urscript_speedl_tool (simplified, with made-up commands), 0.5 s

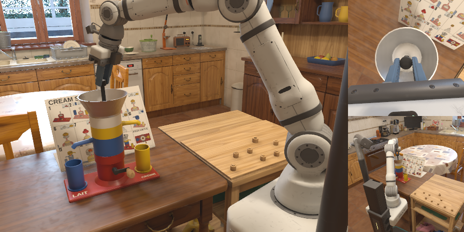R -243 203 933, -30 94 16, 47 0 88, 24. Base. Camera 582, -1 33 94, 100 3 0

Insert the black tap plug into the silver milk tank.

speedl(in_tool([-0.016, 0.000, 0.046, 0.00, 0.00, 0.00]), a=5)
rq_move(253)
set_base([0.000, 0.000, 0.000])
